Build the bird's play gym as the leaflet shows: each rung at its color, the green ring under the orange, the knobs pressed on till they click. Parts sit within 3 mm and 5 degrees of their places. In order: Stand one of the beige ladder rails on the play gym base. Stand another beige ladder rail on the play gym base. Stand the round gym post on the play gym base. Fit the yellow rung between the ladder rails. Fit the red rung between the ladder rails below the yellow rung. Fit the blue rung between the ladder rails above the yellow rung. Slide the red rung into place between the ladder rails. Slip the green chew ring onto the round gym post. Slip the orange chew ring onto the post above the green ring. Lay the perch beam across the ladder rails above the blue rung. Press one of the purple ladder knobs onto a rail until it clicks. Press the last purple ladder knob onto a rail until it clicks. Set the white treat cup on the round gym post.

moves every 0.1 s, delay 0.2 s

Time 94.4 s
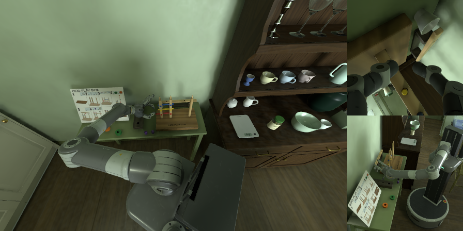C551 R455699418574552543494441580022t500477675i530624657m500522678r470624657e398625297 E438552

R512501500t500496502e501501503
R507500501t500495502e501501503
Rt500494502
Rt500494502
R501500500t500496501
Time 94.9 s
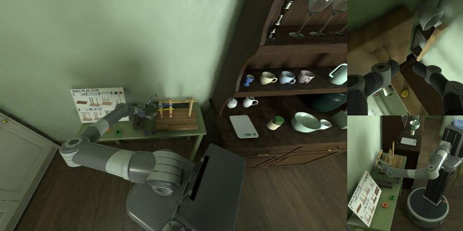C551 R460700418574552543494441581021t500478675i530624657m500522678r470624657e398625298 E438552

Rt500501500
hold
hold
R490498496502502505500t500497499m500504500
R480496493505504509500t500488500m500513500
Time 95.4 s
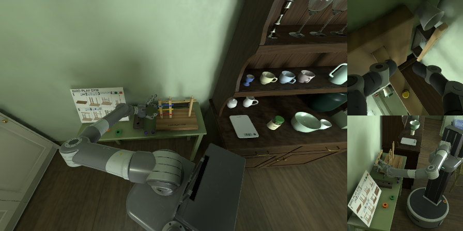C551 R461700418574552543494441580025t500474676i530624657m500522678r470624657e398625298 E438552

R475495490507506513500t500480500m500520500
R475495489508507515500t500482500m500517500
R476495489508507516500
R477495489508507516500
R477494488508507516500
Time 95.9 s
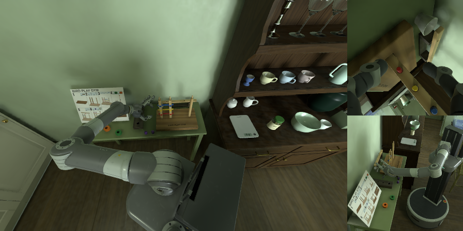C551 R449698414566562543515433573060t500457676i530624657m500541678r470624657e397619293 E438552

R477494487508508516500t500499500
R476495487508508516500
R476495486508507515500
R473494483508507515500
R470493480508508516500e501491472
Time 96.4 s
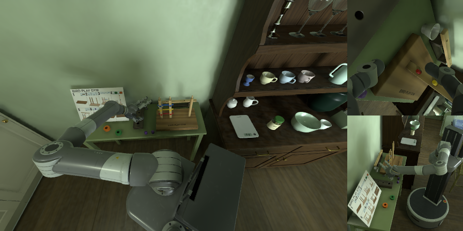C551 R436695407551573545546432558066t500454676i530624657m500543678r470624657e396608285 E438552

R466492476509508516500
R462492473509508515500
R460494473508508515500
R461499474508508515500
R465503477508508515500
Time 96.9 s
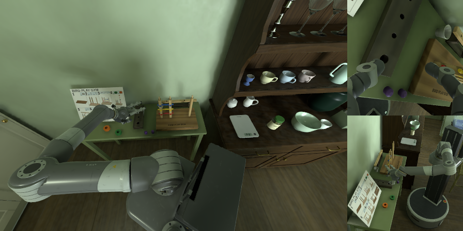C551 R417690394536578552572442538066t500454676i530624657m500543678r470624657e397603267 E438552

R469508478508508515500
R472512481509507515500
R474515483509507515500
R476517484508507515500
R476519484508507516500
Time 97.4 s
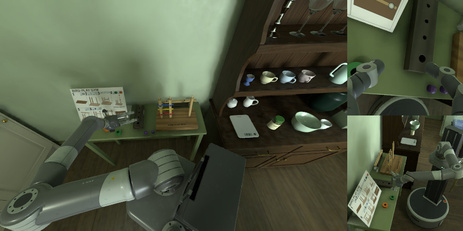C551 R399694382521577560591461517066t500454676i530624657m500543678r470624657e400610249 E438552

R477521484509507516500
R478522486509507515500e514541476
R482522489507506513500
R488520493505504509500
R494512497502502505500
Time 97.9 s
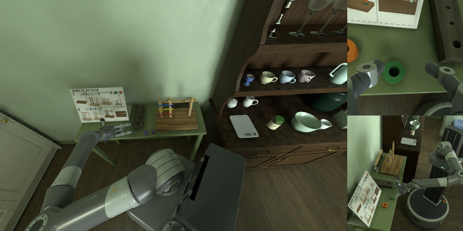C551 R386705374509571570599488500066t500454676i530624657m500543678r470624657e406628235 E438552

hold
R500500500
hold
R500502501t500504500m500496500
R501511503501500500500t500505500m500495500
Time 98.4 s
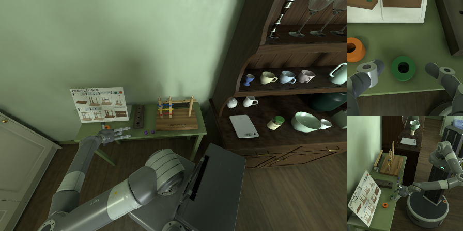C551 R384710372506570571600495496066t500454676i530624657m500543678r470624657e409635232 E438552

R501520505t500505500m500495500
R501521505t500505500m500495500
R501518504t500505500m500495500e497504508
R501511502t500505500m500495500e496495505
Rt500505500m500495500e496492504
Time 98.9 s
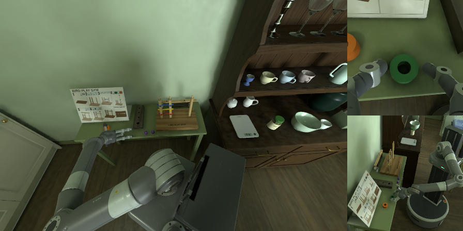C551 R384718375506569572600495496053t500460676i530624657m500537678r470624657e408640235 E438552

Rt500506500m500495500
R500500500t500506500m500495500
Rt500505499i500499501m500492498
Rt500514496i500494505m500477493r500495504
Rt500523492i500493506m500464485r500493506
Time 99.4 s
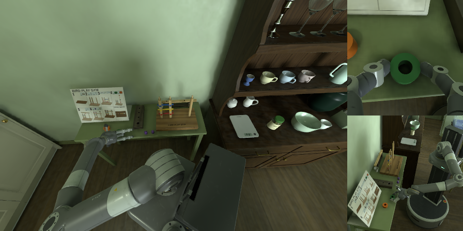C551 R384719375506569572600495496044t500465676i530624657m500533679r470624657e407638236 E438552

R500499500t500525491i500492506m500461483r500492506
R500490500t500526491i500492506m500460483r500492506
R500481500i500492506r500492506
R500477500i500492505r500492505
R500478500i500492505r500492505
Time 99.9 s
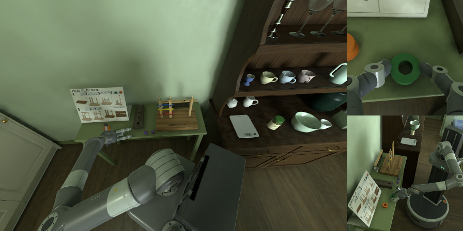C551 R384716375506569572600495496040t500467675i530614665m500531678r470614665e407637236 E438552

R500487500i500492505r500492505
Ri500492505r500492505
R501500501i500492504r500492505
hold
Ri500496502
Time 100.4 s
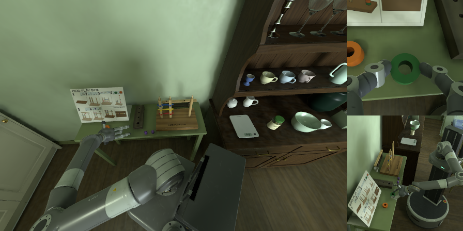C551 R384709375506569572600495496040t500467675i530602673m500531678r470602673e407631235 E438552

Ri500496502r500499500
R504494503
R513483508
R523473514i500499500r500498501
R532469518501501501500
R536468521e493468515
